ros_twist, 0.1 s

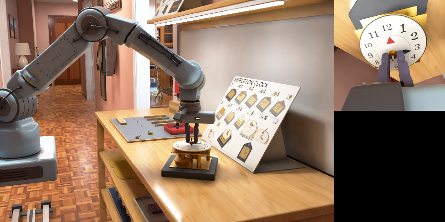R 584 -291 102, 0 -1 -100, 86 -50 1, 13. Base. Camera 180 -1253 387, 32 93 -19, 95 -32 0

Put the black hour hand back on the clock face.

twist: {linear: {x: 0.000, y: 0.000, z: -0.021}, angular: {x: 0.00, y: 0.00, z: 0.00}}
gripper: {position: 0.000}
cmd_vel: {linear: {x: 0.000, y: 0.000}, angular: {z: 0.00}}
